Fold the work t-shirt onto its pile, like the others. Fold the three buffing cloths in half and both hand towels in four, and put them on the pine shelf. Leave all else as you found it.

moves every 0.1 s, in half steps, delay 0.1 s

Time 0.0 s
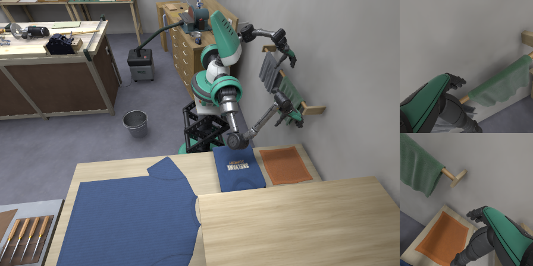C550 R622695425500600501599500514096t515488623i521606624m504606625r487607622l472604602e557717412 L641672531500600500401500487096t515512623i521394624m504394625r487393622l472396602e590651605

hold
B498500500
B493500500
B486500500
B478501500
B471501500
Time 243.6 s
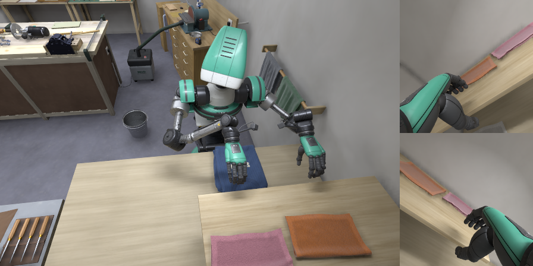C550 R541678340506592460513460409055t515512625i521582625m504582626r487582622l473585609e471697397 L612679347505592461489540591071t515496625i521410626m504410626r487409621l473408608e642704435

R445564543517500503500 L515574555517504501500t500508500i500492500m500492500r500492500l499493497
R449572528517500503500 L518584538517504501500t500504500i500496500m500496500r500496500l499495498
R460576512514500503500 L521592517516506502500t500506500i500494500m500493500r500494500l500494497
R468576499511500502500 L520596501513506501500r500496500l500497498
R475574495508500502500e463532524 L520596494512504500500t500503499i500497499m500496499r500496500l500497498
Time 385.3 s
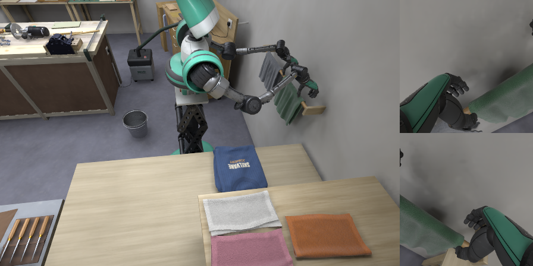C550 R665690483508600501599492513054t515512624i521581625m504581625r487582622l473583610e568669436 L657690539507600501401507487054t515488624i521419625m504418625r487418622l472416610e553665567

hold
L497498499
L497500499
hold
hold
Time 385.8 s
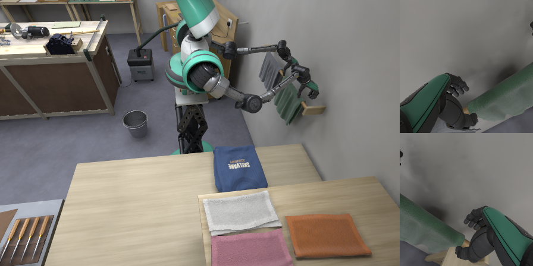C550 R665691483505600501599495513054t515512624i521581625m504581625r487582622l473583610e568669437 L658691538505600500401505487054t515488624i521419625m504418625r487418622l472416610e554664566

R500506500i500499500 L500506500m500501500l500501500
R500512500498500501500t500501500r500499500l500499500 L500512500t500499500r500501500
R500520500t500506500i500497500m500499500 L501520502t500495500i500503500l500501500
R500524500t500502500i500498500m500498500r500498500 L501524502t500498500i500502500m500502500r500502500
R500526500501500502500t500505500i500497500r500498500l500499500 L500526500501498502500t500495500i500503500r500502500l500502500
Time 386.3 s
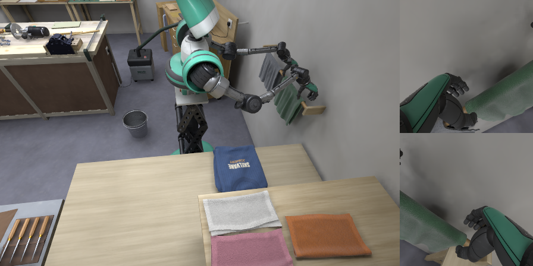C550 R665694483505600500599495513050t515515624i521580625m504581625r487581622l473582610e568669437 L658694539505600500401505487050t515485624i521420625m504419625r487419622l472417610e553664565

R500526500t500500501i500499500m500498500r500498500 L500526500t500499500m500502500r500502500l500500499
R499528498499500503500t500503500i500498500m500499500r500498500l500498500 L501526502t500497500l500502500
R501526497t500499500i500499500m500498500l500499500 L501526502t500494499i500504500m500502500r500502500
R502520499l500499500 L500522500t500501500i500501500
R500514500t500499500 L500514500498500501500r500501500
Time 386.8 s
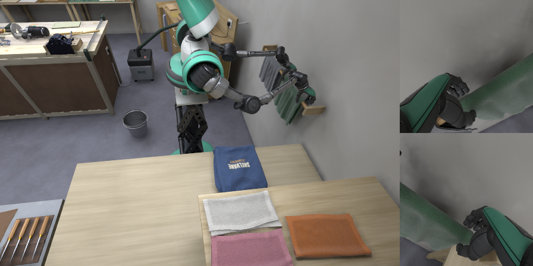C550 R665701483503600500599497513046t515517624i521577625m504578625r487578622l473581610e567671438 L658702539504600501401504487042t515480624i521424625m504422625r487422622l472419610e553666564

L500506500
R500502500 L500500500500500500500
hold
hold
Rt500503500i500497500m500497500r500497500 Lt500497500i500503500m500503500r500503500l500501500
Rt500505500i500495500m500495500r500495500l500497500 Lt500495500i500505500m500505500r500505500l500503500
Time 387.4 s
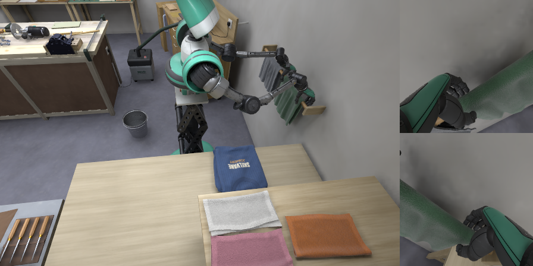C550 R665703483503600500599497513046t515516625i521577625m504577625r487578622l473580610e567671438 L658703539503600501401503487046t515484624i521423625m504423625r487422622l472420610e552667564

Rt500505500i500495500m500495500r500495500 Lt500495500m500505500r500505500
Rt500505500i500495500m500495500r500495500 Lt500495500i500505500m500505500r500505500l500503500
Rt500504500i500495500m500495500r500494500l500497500 Lt500496500i500505500m500505500r500505500l500503500
Rt500504500i500495500m500495500r500494500 Lt500496500m500505500r500505500l500503500
Rt500504500i500495500m500495500r500494500l500497500 Lt500496500i500505500m500505500r500505500l500503500
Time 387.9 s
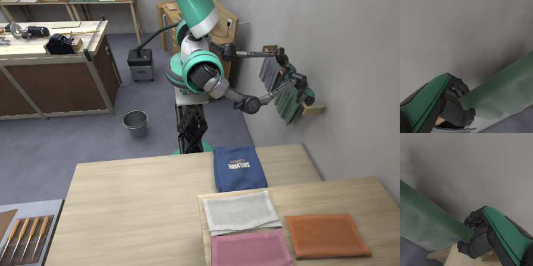C550 R665703483503600500599497513031t515523625i521569625m504569625r487570622l473576610e567671438 L658703539503600500401503487031t515477625i521431625m504431625r487430622l472424610e552667564

Rt500505500i500495500m500495500r500494500l500497500 Lt500495500i500505500m500505500r500505500l500504500
Rt500505500i500495500m500495500r500494500l500497500 Lt500495500i500505500m500505500r500505500l500504500
Rt500506500i500495500m500495500r500494500l500497500 Lt500494500i500505500m500506500r500505500l500505500
Rt500506500i500495500m500495500r500494500l500496500 Lt500493499i500506499m500507499r500505500l501505500
Rt500507499i500494500m500494500r500494500l500496500 Lt500497499i500507500m500508499r500501500l501506500
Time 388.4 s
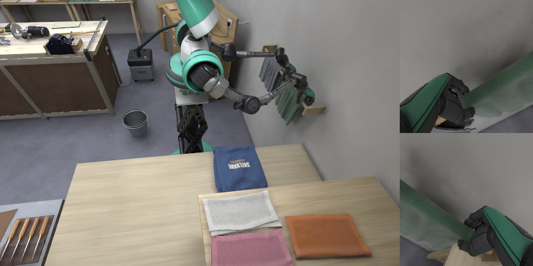C550 R665703483503600500599497513021t515527625i521563626m504562626r487561622l473572610e567671438 L658703539504600500401504487024t515475625i521436626m504436627r487437622l472431610e552666564

Rt500503499i500493500m500494500r500499499l500495500 Li500507499m500503498l500506500
Ri500492499m500493499l500495500 Lt500492498i499504499m501504498r500502499l500509500
Ri500496499m500492499l500494500 Lt501486497i499506497m501505497
Rm500492498l500494500 Lt501481496i499508497m501507498
Rt500509498i499493498m500496498l500491500
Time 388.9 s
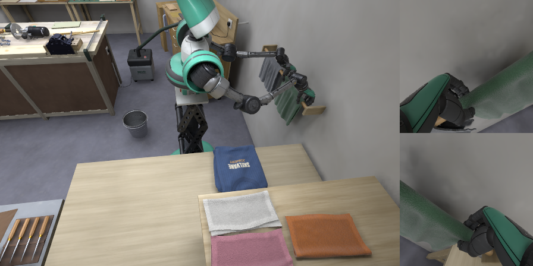C550 R666703483503600500599497513019t515525625i522560627m504558627r487559621l472563610e567671438 L658703539503600500401503487022t515475625i521437626m504437626r487439622l472440610e552666564

Rt500514497i499490497m501495497l500489500 Ll500503499
Rt501518495i499488496m501494496r500499500
Rl501496499
Rl502494498
Rr500499500
